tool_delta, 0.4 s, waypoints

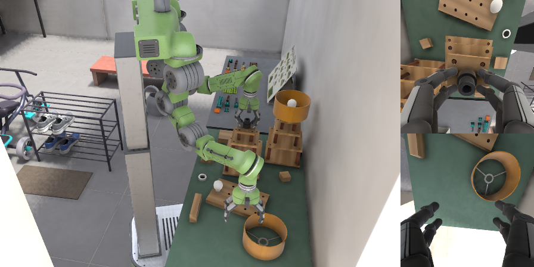R 169 1000 853, 0 100 0, 100 0 -3, 104, tips 18 -60 147, 18 60 147, -18 60 146, -18 -60 147. L 234 949 1382, 0 100 0, -99 0 14, 36, tips 18 26 147, 18 -26 147, -18 -26 146, -18 26 146. Base. Camera 1228, 1 59 81, 100 -1 0

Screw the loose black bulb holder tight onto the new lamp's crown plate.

R499500500500500500501t500499500i500500500m500500501r500500500 L500499501500500500494t500496500i500504500m500504500r500497500 B500499500
